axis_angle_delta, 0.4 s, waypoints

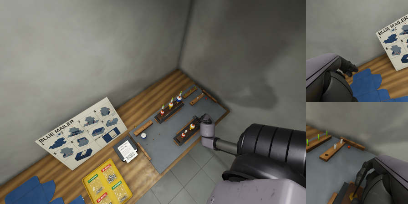R 151 -538 77, 29 -4 -96, -24 -97 -4, 12, tips 15 27 109, 23 65 110, 5 44 73, -11 40 65, -27 38 59. L 450 340 395, 0 0 -100, -100 0 0, 96, tips 15 12 123, 26 -105 124, 5 -106 125, -16 -106 122, -40 -102 103. Base. Head -54 60. Camera 199 -54 987, 29 -40 -87, -81 -58 0

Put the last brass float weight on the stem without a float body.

right position: 1.7 0.8 16.0; rotation: 0.08 -0.01 -1.00 17.5; gripper: 1.3; thumb: 0.1 -0.1 0.0; index: 0.0 0.1 0.0; middle: 0.0 0.0 0.0; ring: 0.0 0.0 0.1; little: 0.0 0.0 0.1
left position: 0.0 0.0 0.0; thumb: 0.0 0.0 0.0; index: 0.0 0.0 0.0; middle: 0.0 0.0 0.0
base: 0.0 0.0 0.0
